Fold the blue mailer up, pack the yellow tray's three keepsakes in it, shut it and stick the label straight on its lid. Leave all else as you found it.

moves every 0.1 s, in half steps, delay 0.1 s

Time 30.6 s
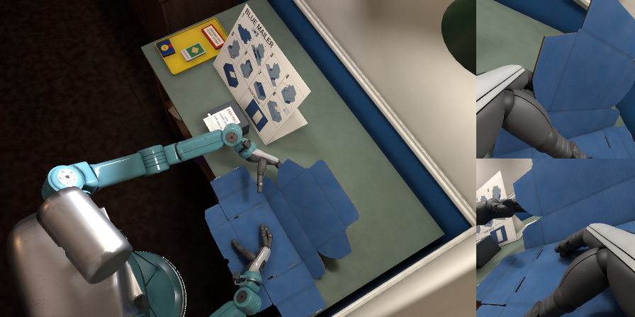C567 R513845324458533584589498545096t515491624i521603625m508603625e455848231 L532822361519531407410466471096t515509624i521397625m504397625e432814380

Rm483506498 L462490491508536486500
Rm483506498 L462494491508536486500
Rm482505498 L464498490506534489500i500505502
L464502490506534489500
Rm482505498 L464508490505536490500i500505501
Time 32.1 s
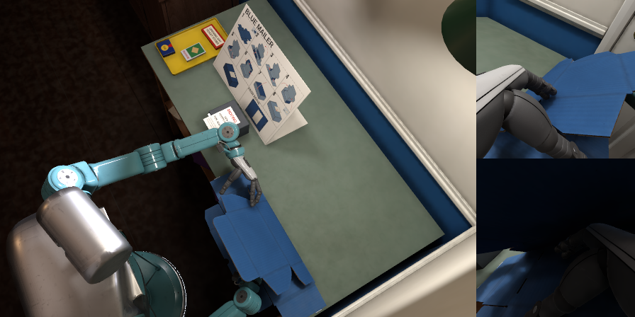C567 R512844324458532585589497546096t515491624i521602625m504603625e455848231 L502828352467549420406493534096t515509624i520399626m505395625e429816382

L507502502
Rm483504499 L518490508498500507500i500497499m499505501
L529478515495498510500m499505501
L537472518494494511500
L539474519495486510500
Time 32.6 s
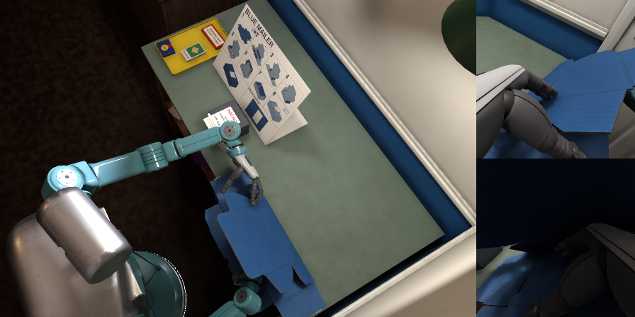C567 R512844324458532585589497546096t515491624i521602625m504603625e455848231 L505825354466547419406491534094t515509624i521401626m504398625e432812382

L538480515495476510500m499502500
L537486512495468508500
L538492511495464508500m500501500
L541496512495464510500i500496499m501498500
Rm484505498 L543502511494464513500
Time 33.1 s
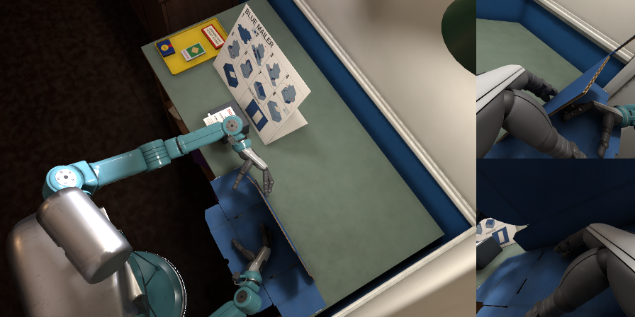C567 R512844324458532585589497546096t515491624i521602625m504602626e455848231 L515820357482540410402484512094t515509624i521401626m503400625e433810382

L543504511492464514500i500496499e491510504
L542508510492466514500
L542514510492466514500i500501500
L542518510490466514500
L540520508490468512500
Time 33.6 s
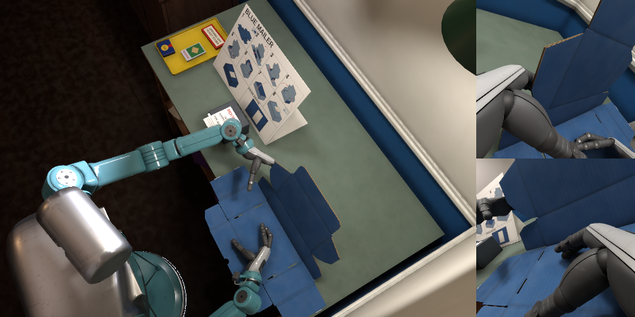C567 R512844324458532585589497546096t515491624i521602625m504603625e455848231 L526820359508534406406472482096t515509624i521397625m504398625e432812382

L526514505494480507500
hold
hold
Rm485504498
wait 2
Rm485504499 L505504502
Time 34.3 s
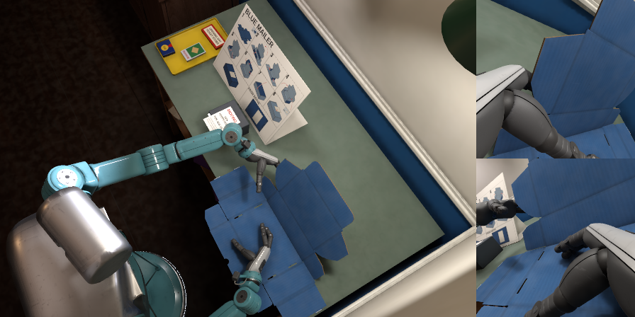C567 R512844325457532585589497546096t515491624i521602625m504603625e455848231 L532822360520530407411466470094t515509624i521402627m504398625e431814380

L507506502
hold
hold
hold
L489508543499498503500t500505498i500491497m500495499
Rm485504500 L476512584499494503500t500510495i500486494m500489496
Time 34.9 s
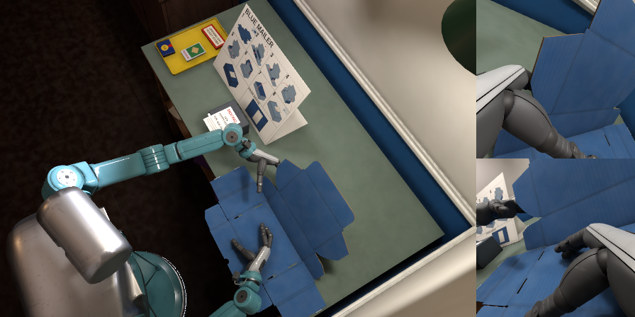C567 R512844325457532585589497546096t515491624i521602625m504603625e455848231 L532823360520530407411466470094t515509624i521402627m504398625e432814380

L477516592504492500500t500514493i500481491m500485493
L489522577514490497500t497511494i500488494
L502526551521488494500t499507496i501490493
L511530530529488491500t501503498
L518532519533488492500
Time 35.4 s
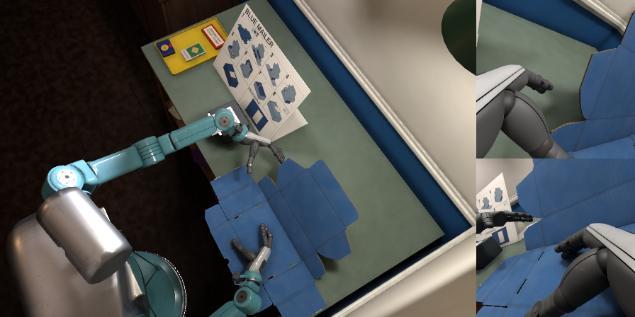C567 R513844324458532585589497546096t515491624i521602625m504602626e455848231 L528827380528538412413470460096t514523617i521386621m504383619e427813387

L520530518533486492500i500498498
Rm485505498 L519532516531486490500
L519534516531486490500
L525542516531486490500
L531548514526486490500
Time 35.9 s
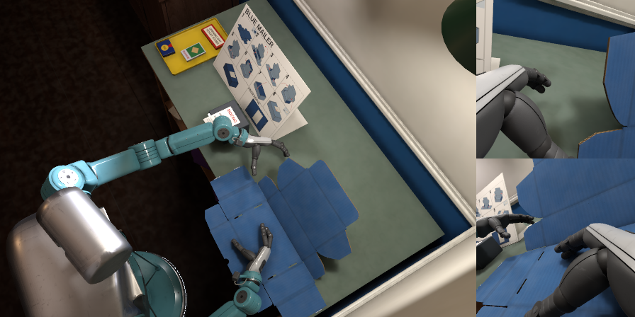C567 R512844324458532585589497546096t515491624i521602625m504602625e455848231 L533836385542559431418492444096t516524616i521383617m504382618e424818386

L531546508518484491500
L525536499507478491500
Rm486504498 L518522491496474489500
L510510486489472489500
L492498486492480490500
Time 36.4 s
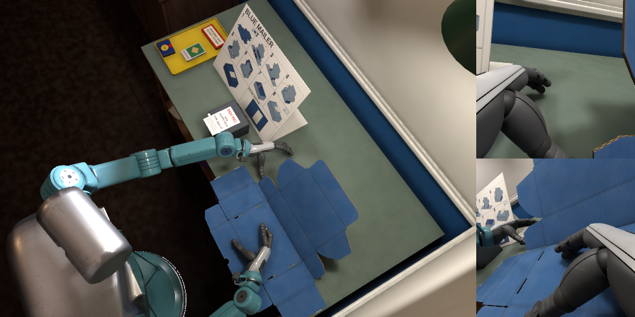C567 R512844324458532585589497546096t515491624i521602625m504603625e455848231 L540845387558562447429507430096t516524616i521383617m504382618e424823379

L476490483495492493500e463530499
Rm486504499 L464484473495498493500e453526516
L461480459492498490500e449528511
Rm486504500 L469482448491498488500e459532488
L480486443491496488500t500501499e473528474
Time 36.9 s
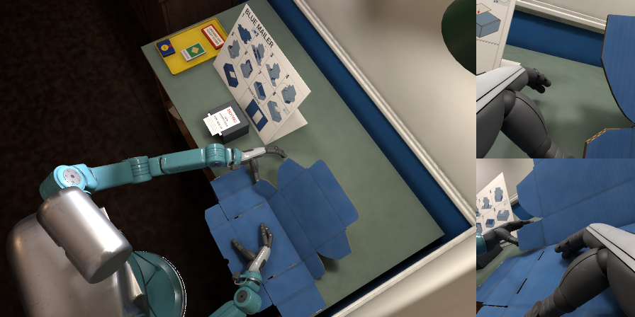C567 R512844325457532584589497546096t515491624i521602625m504603625e455848231 L533841380569553450437508423096t515523616i521383617m504382618e414832378

L497492437492496490500e487524466
L511500438495494491500t500502499e504522454
L524506446495492493500e516520434
L532510456499488496500e525512426
L537514467499486498500e529500442
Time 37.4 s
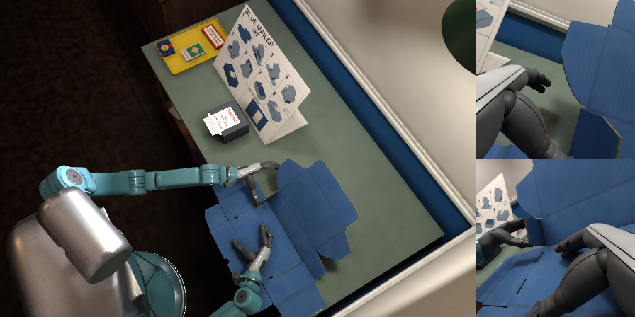C567 R512844324458532585589497546096t515491624i521602625m504602625e455848231 L532838364576543451442509419096t515524616i521383617m504382618e412839366

L537520479500486500500t501501500e529494459
L534520489502490499500e527490475
L531518497502492499500e523488487
L525516503500494500500t501500500e519490495
L519514504500496500500e514492497
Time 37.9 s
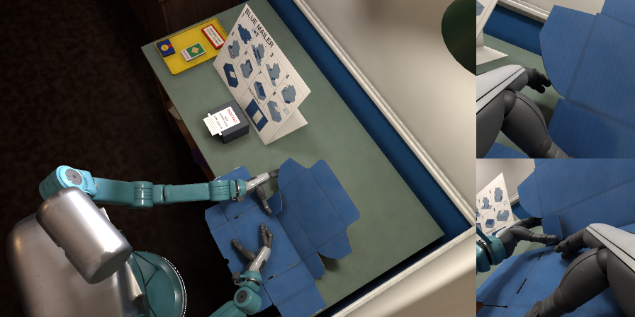C567 R512844324458532585589497546096t515491624i521602625m504602625e455848231 L541842359581542459451511414096t515525616i521383617m504382618e419837357

L511510502e508496499
L505502502e501498504
L492496501498502501500t500499500e490502519
L479488502498506501500e478506532
L467484508499510503500e467506549
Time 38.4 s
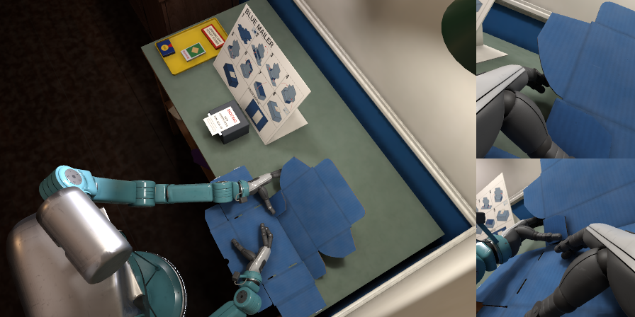C567 R512844324458532585589497546096t515491624i521602625m504602626e455848231 L542842360581542460452511413096t516525616i521383617m504382618e420836358

L460484518501512502500
Rm486505498 L461488532501516502500t499499501
L470494539500516504500t499500500
L485498529499510503500
L495502510
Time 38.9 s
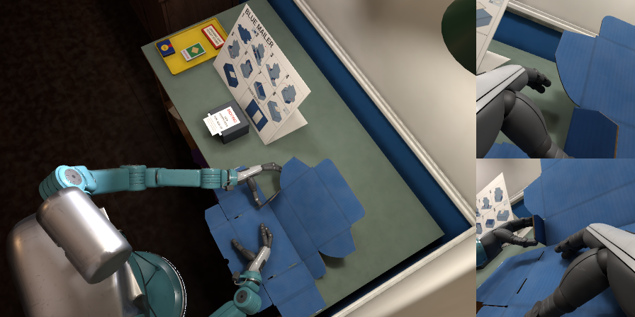C567 R512844325458532585589497546096t515491624i521602625m504603625e455848231 L532838365575543451442509419096t515524616i521383617m504382618e411835374

hold
Rm486504499
R500524496t500505500i500499500m493499500 L499500503502502499500t500499501i500501501m500503502
R497490493486502509500t500510500i500493500m498491500 L467480508512508498500t500492505i500506505m500508505
R498454488481506507500t500514501i500489500m499487501 L431462511524516495500t500488507i500510507m500512507
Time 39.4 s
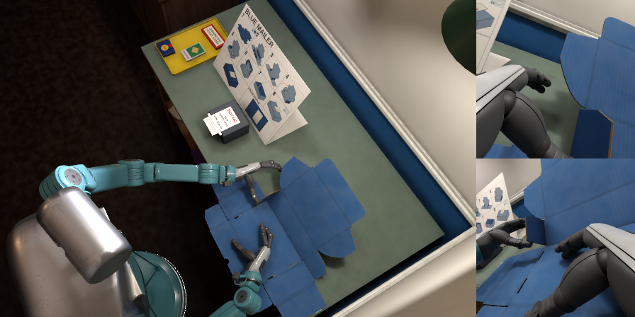C567 R512844324457533584589497546095t515493624i521602626m504603625e455848231 L531838366574543449440510421096t515524616i521383617m504383619e409835377

R506448487478512498500t500507500i500489499m501487500 L418466497529522493500i500513507m500512505
R517466487473518491500t500506500i500491500m502495500 L420482481529524493500t500493503i500515504m500512502
R521482488470520488500m501495500 L427494472529524493500t500493502i500514502m500511500
R523484487471518485500t500509500i500495500 L428498470529524493500t500490502i500509501m500512500
R523484487471518485500t500501500i500499500m500498500 L428498470529522493500i500509500m500512500
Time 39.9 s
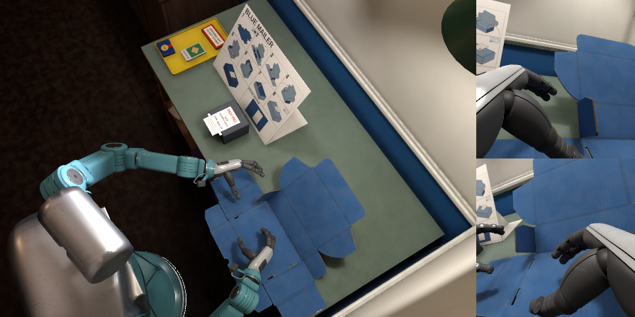C567 R516836321472554579594502533066t515506624i521586626m504588625e462846231 L509831363567553449427534440091t515509624i521404625m504402625e389831393

R524486489471520485500m500499500 L430498467529522493500i500505500m500505500
R524486489471520485500 L433500466529524493500t500494500i500504500m500505500
R522486490471518485500t500499500i500501500 L437500464529524493500t500490500i500504500
R522486491471518485500 L448502460529522493500t500492501i500506500m500504500
R522486491471518485500 L461504453529522493500t500500499i500501500m500501500
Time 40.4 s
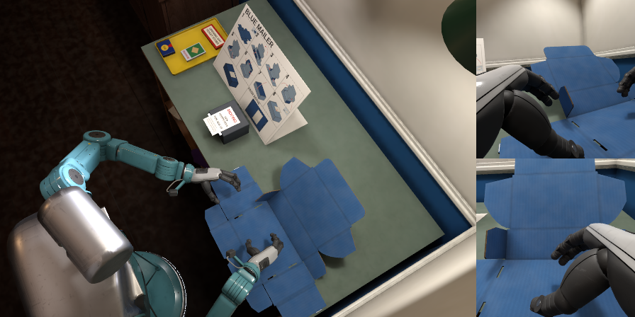C567 R523832317491574566598496518064t515507624i521586626m504587625e468844235 L492831355561562451421551466072t515498625i521411626m504412625e378826399

R524486491471520485500 L474506448529524493500t500497500i500501500
R524486491471520485500 L482508443529524493500t500489500i500507500m500504500
R522488491471518485500 L484510442529522493500t500499500i500501500m499500500
R522488490471518485500 L484508442529522493500t500496500i500502500m500501500
R525488488473518485500 L484508442529522493500t500503500i500496500m500498500
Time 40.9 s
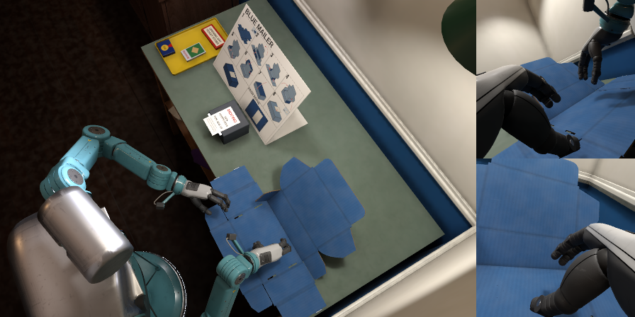C567 R530829314513589544599485502064t515507624i521586626m504587625e476840243 L484833341557571458421562498058t515489625i521418626m504416625e378823401

R533492485471518485500 L484508442529522493500e533490507
R548496475471518485500 L484508442529524493500
R567502464473518485500 L486512441528522494500
R580506452476516488500 L506532444519516495500
R585508448479516489500 L525548452514510497500
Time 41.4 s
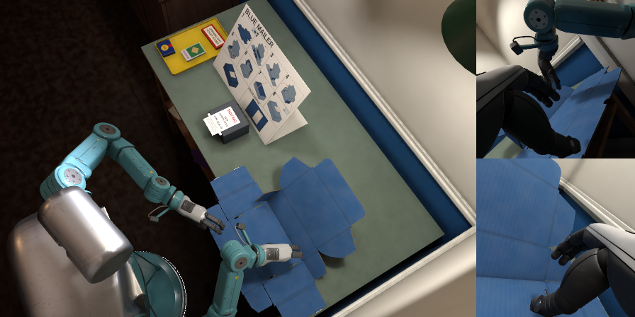C567 R542828307531594515595470491064t515507624i521586626m504587625e484834246 L480836326554578467429563531063t515492625i521414626m504414625e387822402

R589510447479516489500 L521536471506506500500
R583510449479514489500
R550506468486508492500 L500502500
R517504489 L500500500500500500500
hold
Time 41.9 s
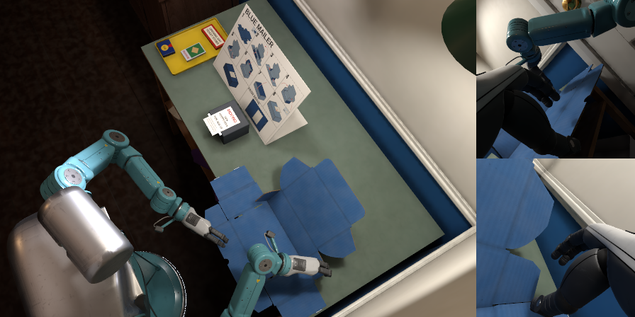C567 R563830294540592494591460486064t515507624i521586626m504587625e490829242 L484842319553579470431562539063t515492625i521414626m504414625e393825397

hold
R498500501
hold
L498498501
L497498499
L497498499
hold
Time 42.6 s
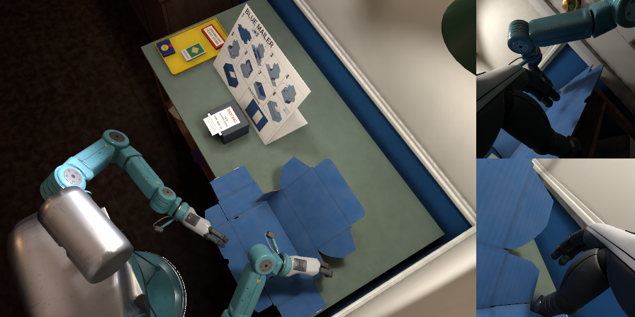C567 R563830293540591494590459486064t515507624i521586626m504587625e490829242 L483842319554579470431562539063t515492625i521414626m504414625e393825397

hold
hold
R501500502e491508510
Re478520526
Re467526536
Re466524539
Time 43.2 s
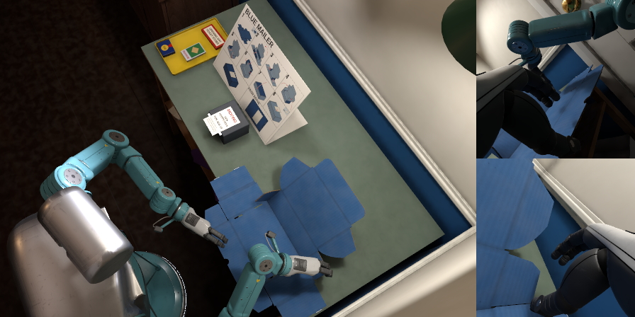C567 R563830294540591494590459486064t515507624i521586626m504587625e488831245 L483842319553579470431562539063t515492625i521414626m504414625e393825397

hold
hold
hold
hold
R521510464
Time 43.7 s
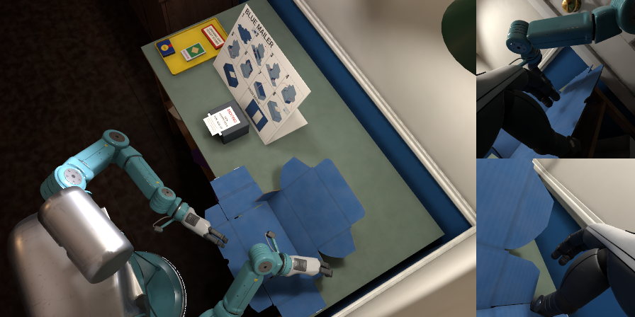C567 R563830294540591494590459486064t515507624i521586626m504587625e484834250 L483842319554579470431562539063t515492625i521414626m504414625e393825397

R543522432
R556532434500498500500
R558536461
R553540493 L501500502
R544538515 L503500503
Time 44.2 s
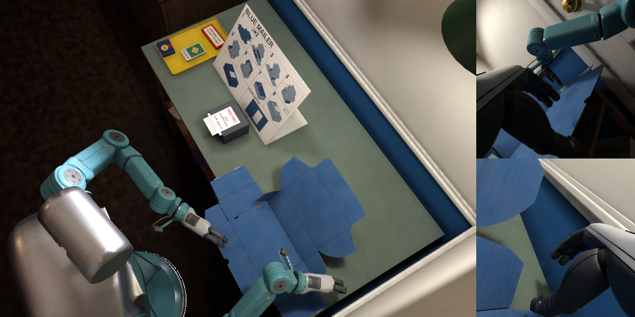C567 R577838282540592494591460487064t515507624i521586626m504587625e486833242 L483842319554579470431562539063t515492625i521414626m504414625e393825397

R522524524 L505500502
R499508526 L502500506500498500500
R485500538502498499500 L489500517
R476500550500496500500 L478500532500496500500
R473500558500494500500e496498523 L472500539500494500500
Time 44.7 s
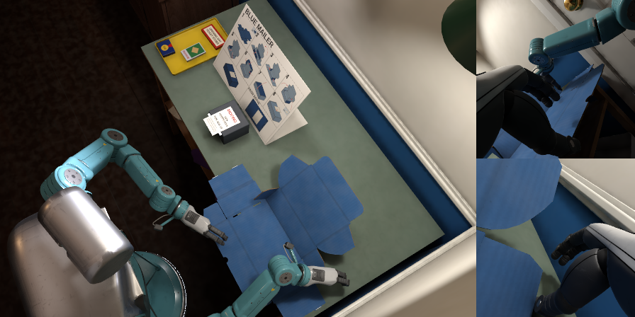C567 R578841289540591495591460488064t515508624i521586626m504587625e486832247 L482842322554579470431561538063t515492625i521414626m504414625e392825398

R473498558500494500500e505492513 L469500537500494500500
R473500558500494500500e509490512 L469500537500494500500
R475500557500494500500e511488513 L470500539500494500500
R475500559t500499500e510486515 L470500539500494500500
R475500552500496500500e514484514 L473500536500496500500
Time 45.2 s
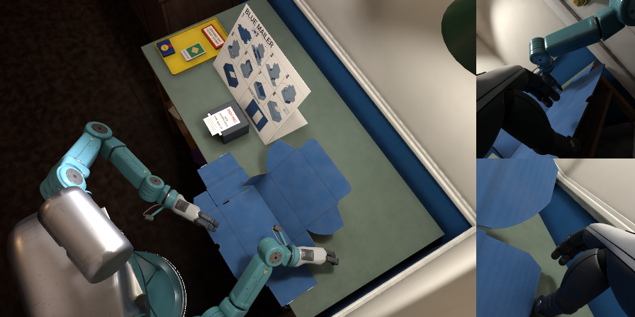C567 R571841305541591497591459493063t515508624i521586626m504587625e487830251 L474842333555579473429561534063t515492625i521414626m504414625e379821403

R485500534e509490507 L483500522
R495500510
hold
Rt501499500
R500500500
Re483510513
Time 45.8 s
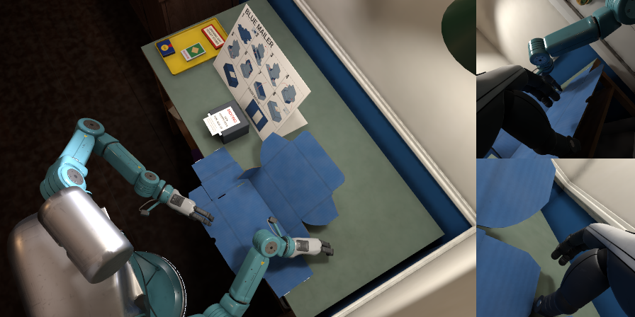C567 R568841311541591497591459494064t515507624i521586626m504587625e489828253 L471842336556579474428562533063t515492625i521414626m504414625e373818405

Re468520529
Rt500501500e460522537
Rt500501500e460518541
Rt499500500e458514542
R500502500500500500500t499500500e471508530
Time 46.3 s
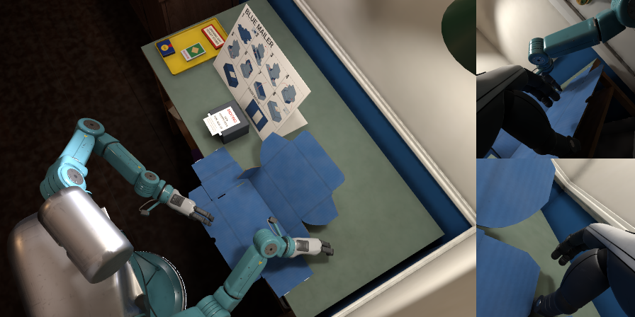C567 R568841311541591497591459494064t515507624i521586626m504587625e481832261 L471842336556579474428561533063t515492625i521414626m504414625e373818405

Rt500499500e488504513
R500500500t501500500
hold
hold
hold
Le493510492
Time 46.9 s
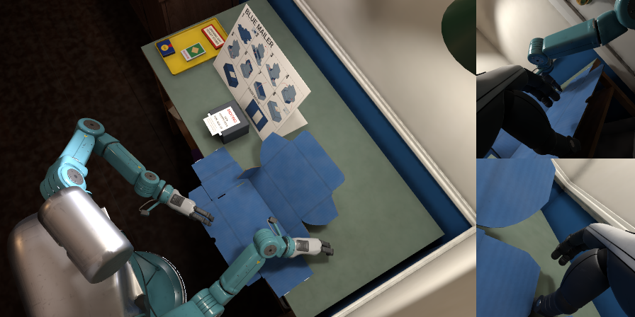C567 R568841311541591497591459494064t515507624i521586626m504587625e478833265 L471842336556579474428562533063t515492625i521414626m504414625e373818405

Le483526479
Le480534469
Le478536465
L501502502500498500500e479536463
Le481538460
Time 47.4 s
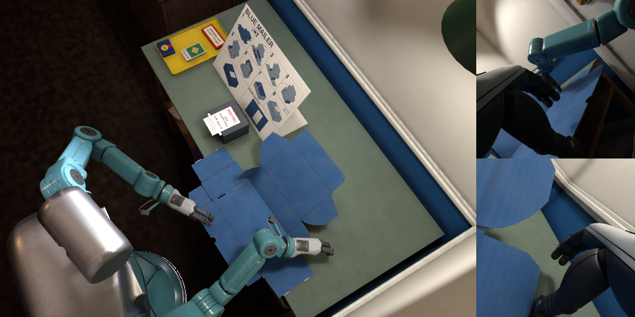C567 R568841311541591498591459494064t515507624i521586626m504587625e478833265 L471842336556579474428561533063t515492625i521414626m504414625e369824399

Le481540456
Le484534459
hold
hold
hold
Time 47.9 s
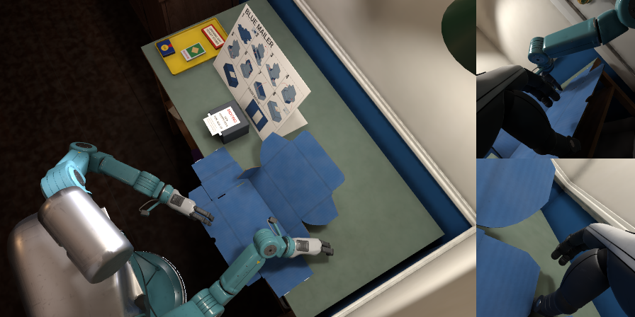C567 R568841311541591498591459494064t515507624i521586626m504587625e478833265 L471842336556579474428562532063t515492625i521414626m504414625e365833390

R473482480498492501500t500496500i500504500m500504500e506512459 L487506494496502491500
R447466469496482501500t500490500i500510500m500509500e515516421 L475512490490502480500
R437468488495472504500t500485500i500514500m500514500e521508419 L478514493488502475500
R437480515493466505500t500488500i500508501m500512500e524498439 L487514501487502471500
R439488530491462505500i500506500e515498460 L494514507486502469500
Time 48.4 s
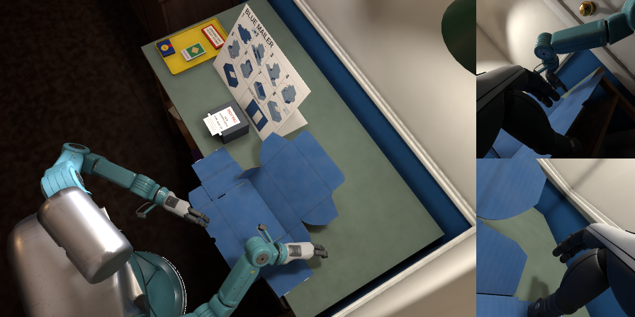C567 R559836307540592500591460506083t515498625i521596626m504595626e480835252 L468843335565570470437571529063t515492625i521414626m504414625e358831389

R439488532492462507500e507498478 L494514507485502472500
R439486532492462507500 L494514507485502472500
R441486531491462505500 L496514506486502469500
R441486531491462505500 L496514506486502469500
R442486533494462507500 L495512504487504473500
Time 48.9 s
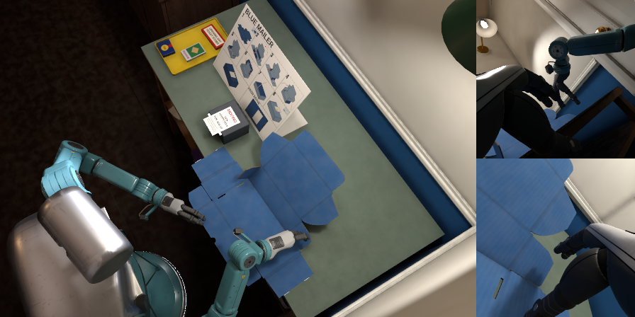C567 R543832316535594506585466540095t515492624i521600626m504602625e482835246 L467847336580545461460589520063t515492625i521414626m504414625e356830389

R442486533494462507500 L497506503491502482500
R443486530491462505500 L498502501
R449488528491462505500
R456492525494462507500 L500500500
R473500519494462507500
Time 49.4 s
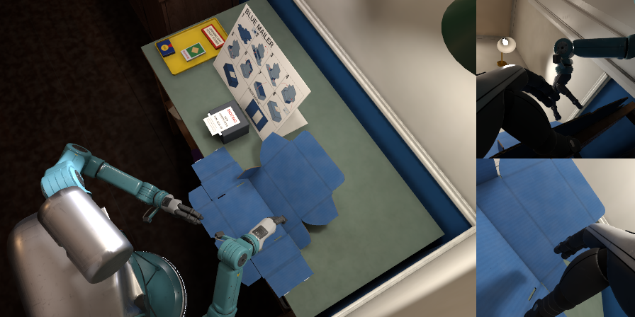C567 R527829324527596510567474570095t515492624i521600626m504602625e484833247 L466848337585530457473595514063t515492625i521414626m504414625e359832388

R490506512493464505500
R501510508493464505500
R503510507491462505500
R503510507491462505500
R503512507494462507500
